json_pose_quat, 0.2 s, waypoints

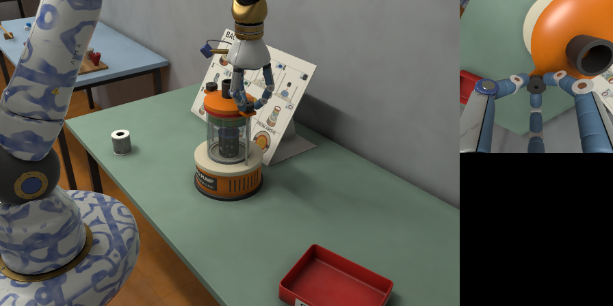R 530 101 255, 1 0 -100, 91 41 0, 23, tips 0 -19 146, 17 9 146, -18 9 147. Base. Camera 86 -644 665, 40 75 -53, 88 -47 0
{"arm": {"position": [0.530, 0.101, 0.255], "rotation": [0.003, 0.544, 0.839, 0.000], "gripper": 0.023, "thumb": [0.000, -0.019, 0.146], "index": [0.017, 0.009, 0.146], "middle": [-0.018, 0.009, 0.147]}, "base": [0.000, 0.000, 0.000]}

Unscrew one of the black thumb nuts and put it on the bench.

{"arm": {"position": [0.531, 0.102, 0.255], "rotation": [0.003, 0.317, 0.949, 0.000], "gripper": 0.008, "thumb": [0.000, -0.009, 0.142], "index": [0.005, 0.002, 0.140], "middle": [-0.002, 0.003, 0.139]}}
